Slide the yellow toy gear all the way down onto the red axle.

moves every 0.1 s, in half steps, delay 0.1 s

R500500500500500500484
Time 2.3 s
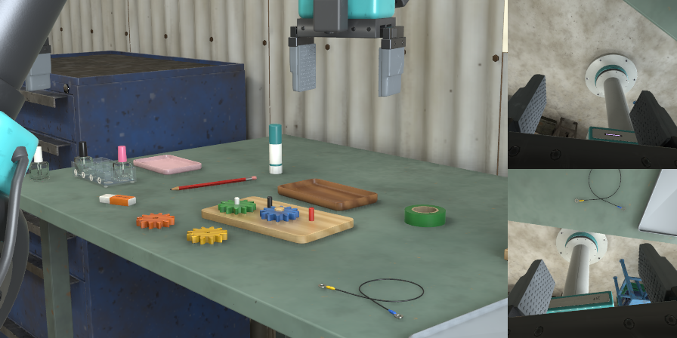C512 R523529484500600501585500447094 L411534553500600500585500447094

R491504511500506500500
R478508529500516500500
R464514551500524500500
R450520570500526500500
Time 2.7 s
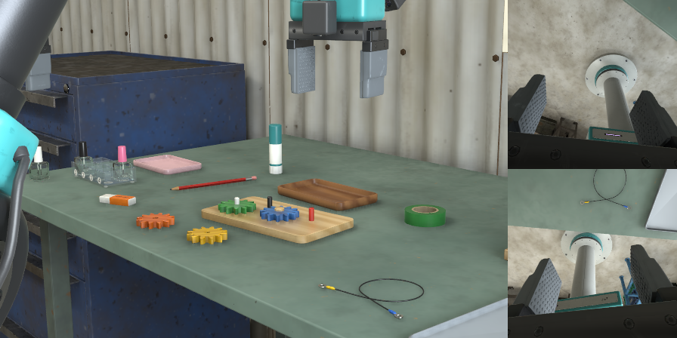C512 R520530489500600501580500440078 L411534553500600500585500447094

R439528582500528500500
R438530581500528500500
R441532581500526500500
R442536579500526500500
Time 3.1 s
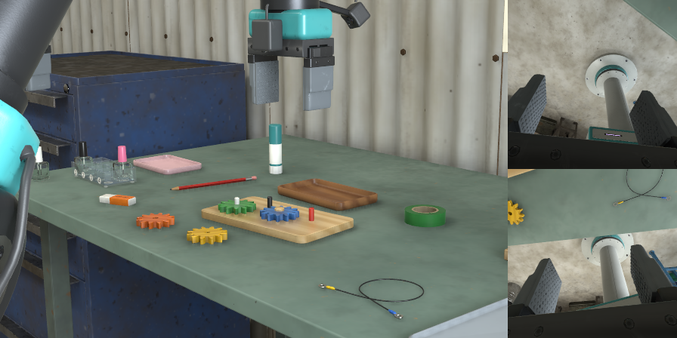C512 R507536506500600500565500424078 L411534553500600500585500447094

R443540578500528500500
R443544578500528500500
R443550575502526501500
R446554572503526500500
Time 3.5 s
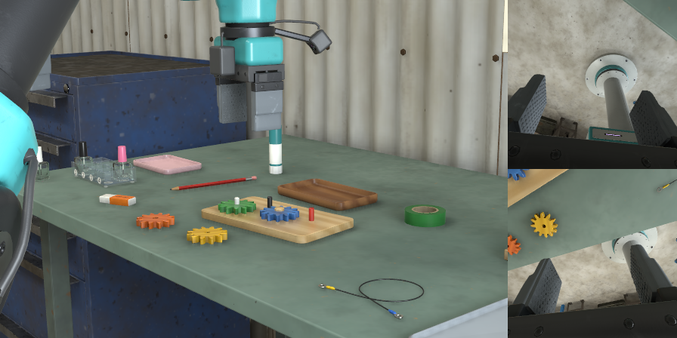C512 R494545524500600499548499412078 L411534553500600500585500447094

R450562568501528498500
R455570561500528500500
R461580554500528500500
R468588544500526500500
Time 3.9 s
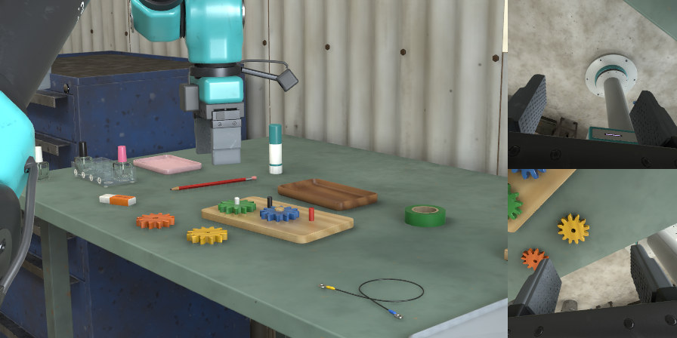C512 R483560539500600499528499404078 L411534553500600500585500447094

R475586532502526501500
R487576518503526500500
R495556509501522498500
R499530502500514500500
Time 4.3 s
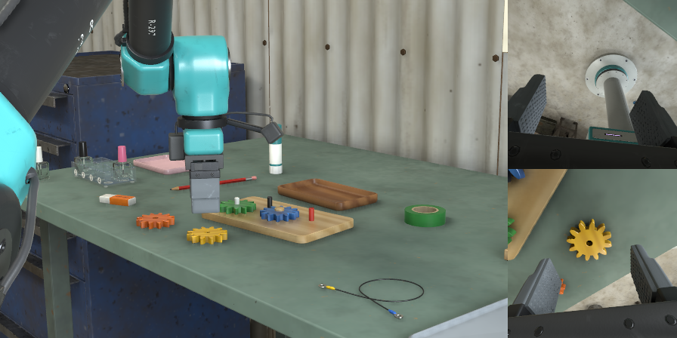C512 R479577545500600500508500400078 L411534553500600500585500447094

R500514500
hold
hold
R500502500
R504516501
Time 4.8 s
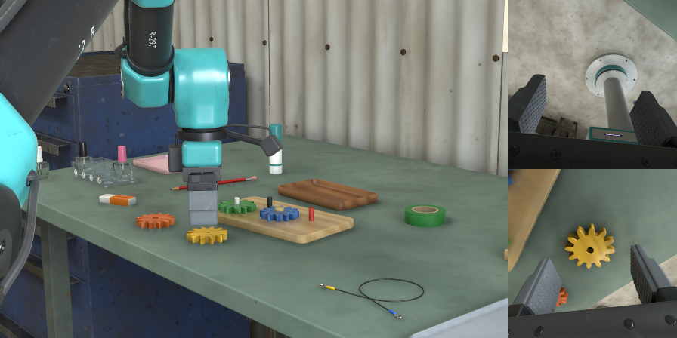C512 R479580545500600500504500400078 L411534553500600500585500447094

R506530502500502500500
R506536502
R502532501500500500493
R500522500
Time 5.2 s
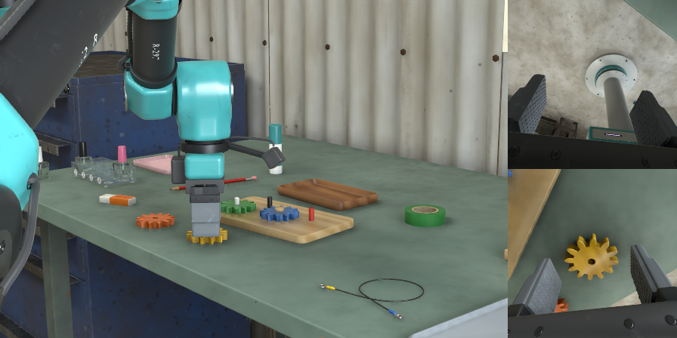C512 R480586545500600500503500400078 L411534553500600500585500447094

R500512500
hold
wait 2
R500500500500500500460
R500500500500500500460
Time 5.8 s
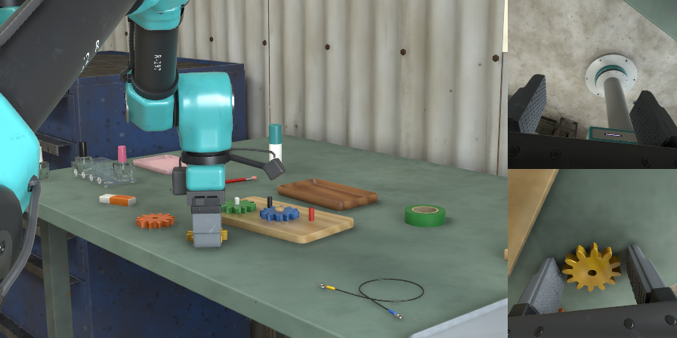C512 R480589545500600500503500400071 L411534553500600500585500447094

R500500500500500500460
R500500500500500500460
R500500500500500500490
R500500500500500500490
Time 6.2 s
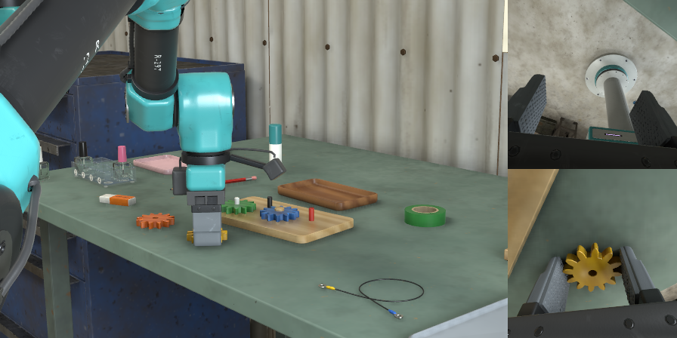C512 R480589545500600500504500400057 L411534553500600500585500447094

R500500500500500500490
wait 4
R502482501
R507460501500502500500
R526436504500506500500
R550424506500512500500
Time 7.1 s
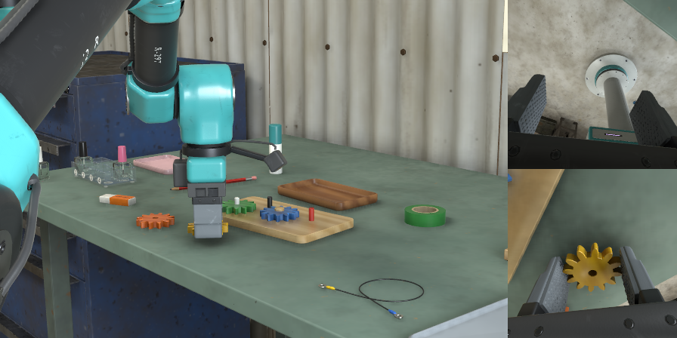C512 R481585545500600500503500400057 L411534553500600500585500447094

R579438507500514500500
R597468510500514500500
R604492511500514500500
R604502511500514500500
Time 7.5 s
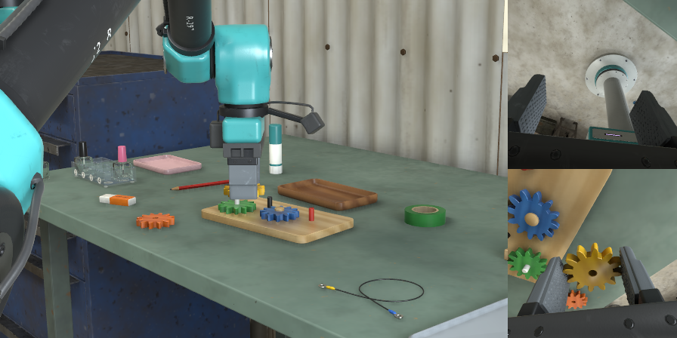C512 R494572547500600500495500400057 L411534553500600500585500447094

R590506509500514500500
R569508506500514500500
R539506504500510497500
R517504502
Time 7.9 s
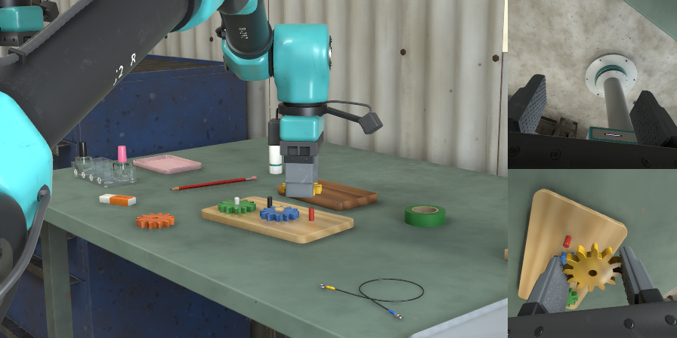C512 R516573549499600500482500402057 L411534553500600500585500447094

hold
hold
R500500500
hold
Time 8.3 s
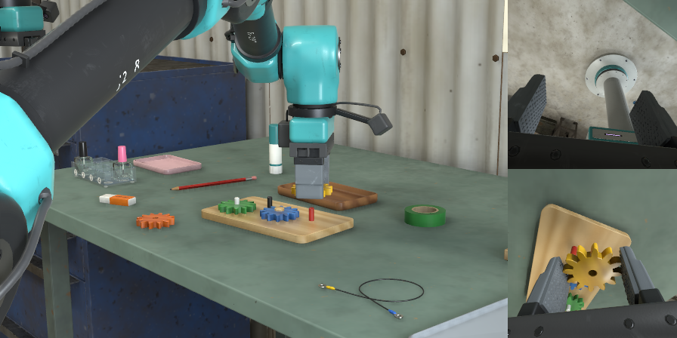C512 R518573549500600500481500402057 L411534553500600500585500447094

R500502503
R500512518
R500524534
R499530531
R500526521502500501500
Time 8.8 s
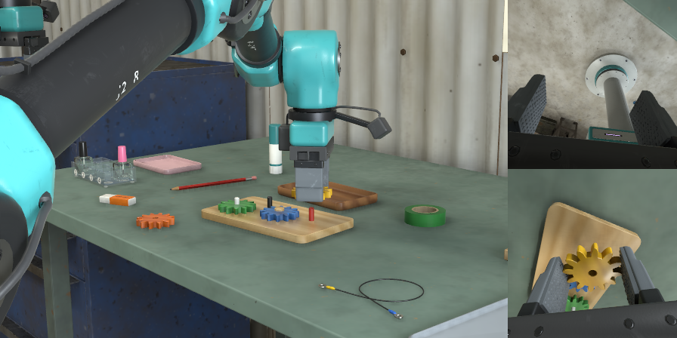C512 R518575552500600500481500402057 L411534553500600500585500447094

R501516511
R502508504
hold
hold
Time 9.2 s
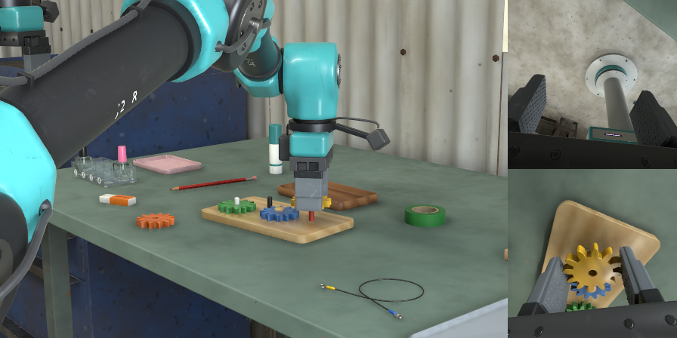C512 R518580556500600500481500402057 L411534553500600500585500447094

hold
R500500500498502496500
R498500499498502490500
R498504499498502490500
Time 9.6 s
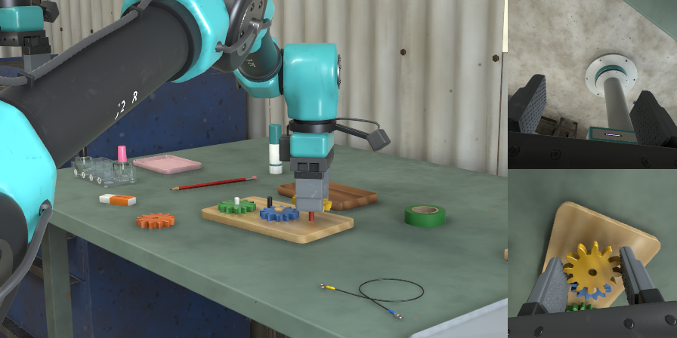C512 R519580556501600500480500402057 L411534553500600500585500447094

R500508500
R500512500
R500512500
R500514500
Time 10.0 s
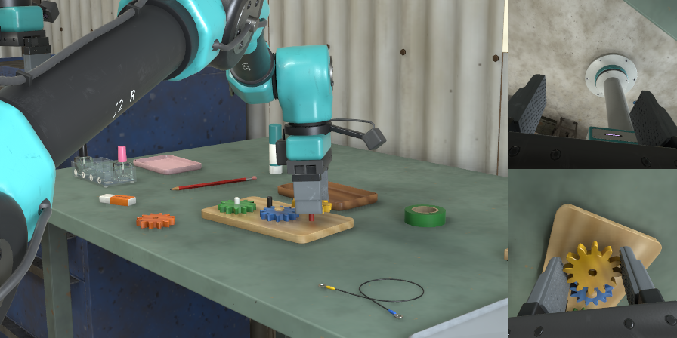C512 R519581556505600499479500402057 L411534553500600500585500447094

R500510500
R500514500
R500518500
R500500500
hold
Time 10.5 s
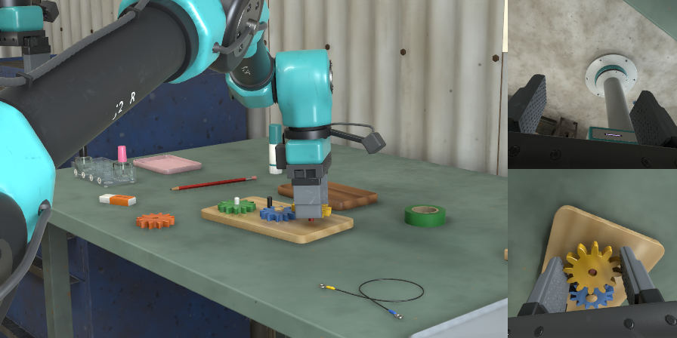C512 R519582556505600499479500402057 L411534553500600500585500447094

hold
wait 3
R500500500500498497500
R500500500499496489500
R502502501496494480500
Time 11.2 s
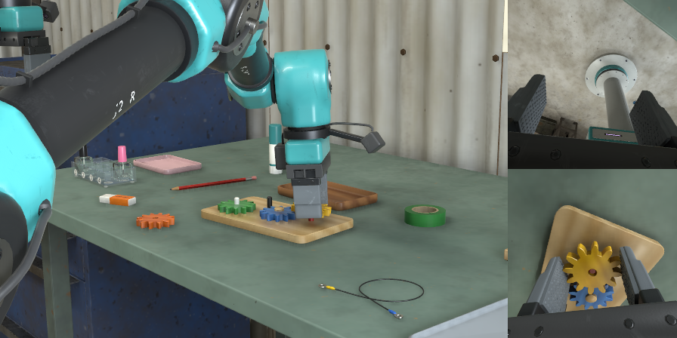C512 R519582556507600498480500402057 L411534553500600500585500447094

R500504500496494486500
R501510498500498494500
R501510498
R500510500
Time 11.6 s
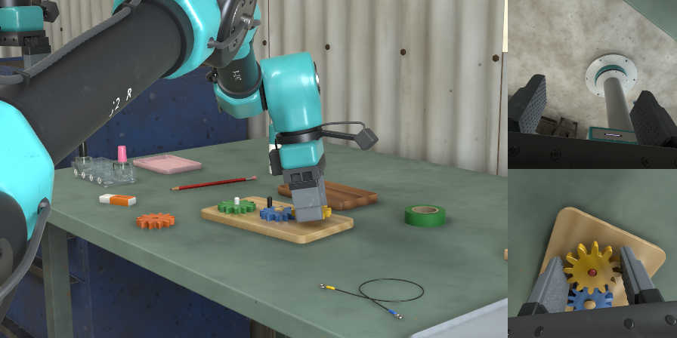C512 R519583556516599497483500401057 L411534553500600500585500447094

R500510500
R500510500
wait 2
R501504498
R501504498498500499511
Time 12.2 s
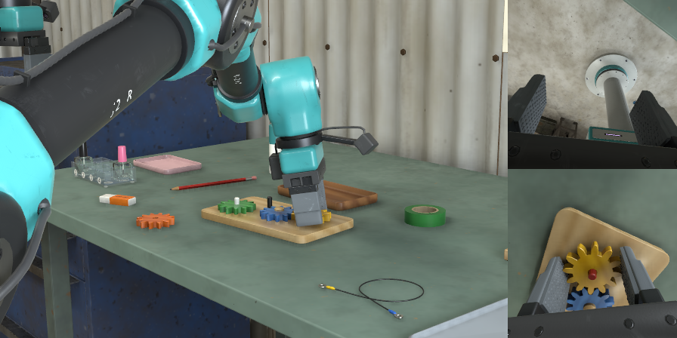C512 R519585556516599498483501402057 L411534553500600500585500447094

hold
R500502500
hold
hold
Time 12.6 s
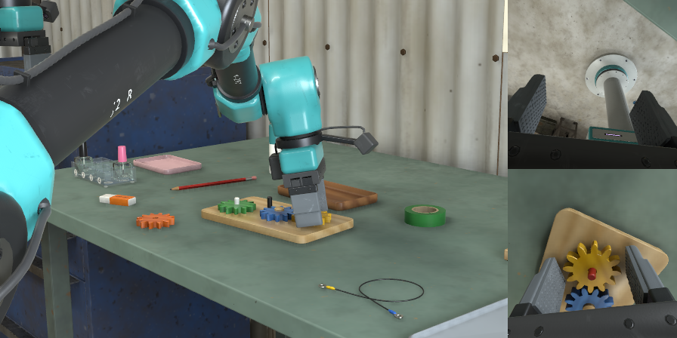C512 R519585556516599497483500401068 L411534553500600500585500447094

hold
R500484500
R500462497499500502526
R496438489
R493426481
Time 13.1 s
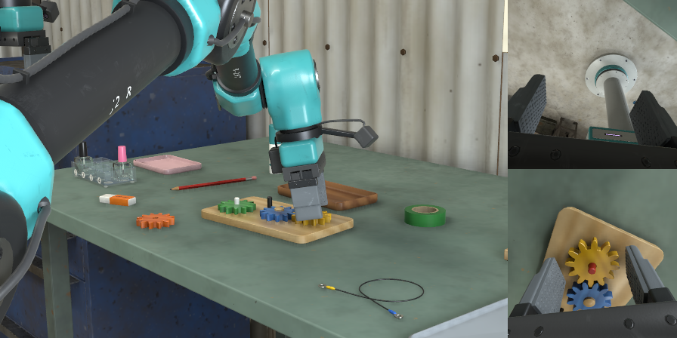C512 R519581555516599497483500401071 L411534553500600500585500447094

R486422467
R481432457
R483454459
R489474467
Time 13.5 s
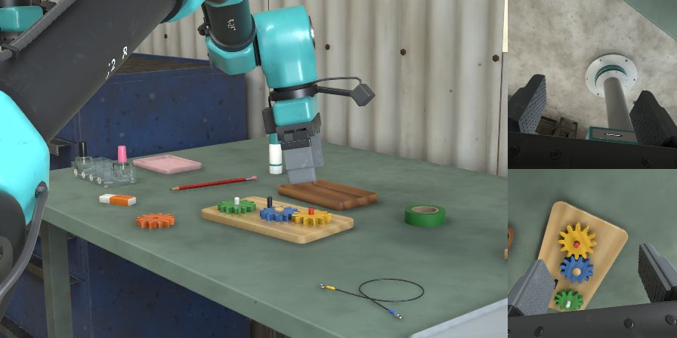C512 R516565548516599497483500401094 L411534553500600500585500447094

R493486481
hold
hold
hold
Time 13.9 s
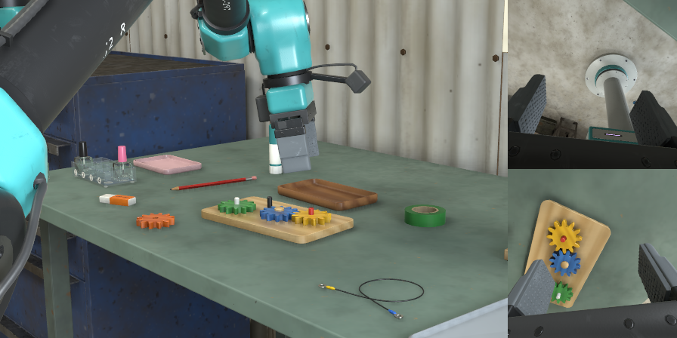C512 R514561544516599497483500401094 L411534553500600500585500447094

hold
hold
hold
hold
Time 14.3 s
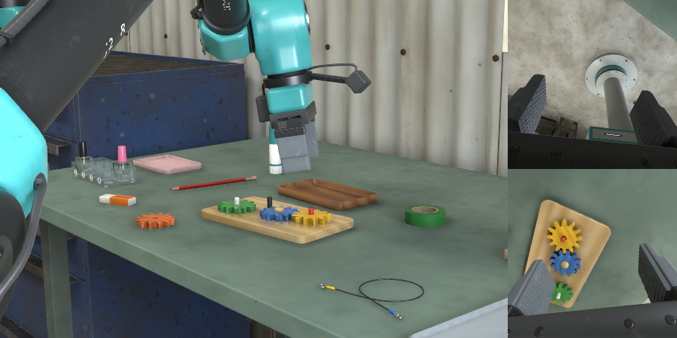C512 R514561544515599497483500401094 L411534553500600500585500447094

hold
hold
hold
hold
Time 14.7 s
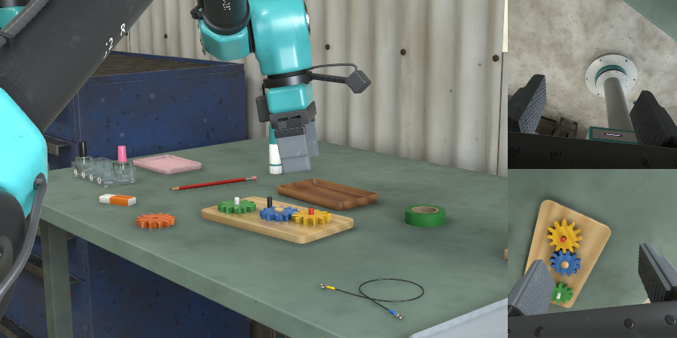C512 R514561544515599497483500401094 L411534553500600500585500447094

done
